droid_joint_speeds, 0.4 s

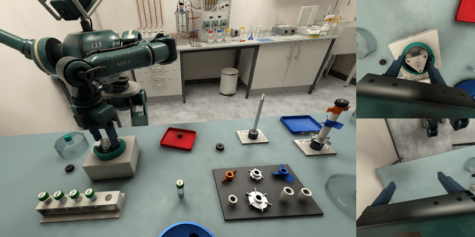R joints -3 124 27 101 -51 102 -155, 350 -373 1083, 0 0 -100, 0 100 0, 110. L joints 100 32 -95 75 98 -93 15, 551 188 889, -1 0 -100, 46 89 0, 62. Torso joints 261. Base. Camera 916 417 1203, -82 -2 -57, 3 100 -7

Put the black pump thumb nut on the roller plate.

[0.00, 0.00, 0.00, -0.01, 0.00, 0.00, 0.00, 0.00, 0.15, -0.14, -0.02, -0.12, 0.12, -0.08, 0.28, 0.45, -0.002, 0.000, 0.000, 0.000]
